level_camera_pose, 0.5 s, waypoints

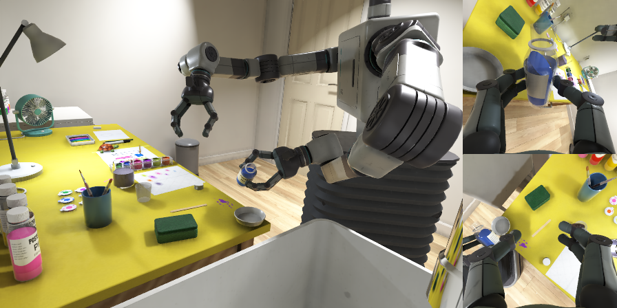R -98 184 775, -6 85 -53, -98 5 19, 60, tips 0 -39 145, 12 38 146, -12 38 147. L 64 298 755, -93 37 -6, -33 -73 60, 36, tips 0 27 145, 12 -26 146, -12 -26 146. Camera 404, 2 30 95, 100 -6 0
R475546444494585447402505519060t500500500i500500500m500500500 L516574439407537494467427560036t500500500i500500500m500500500

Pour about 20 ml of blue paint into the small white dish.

Ri500501500 L517577439408540496464424555022t500475491i500518494m500519494
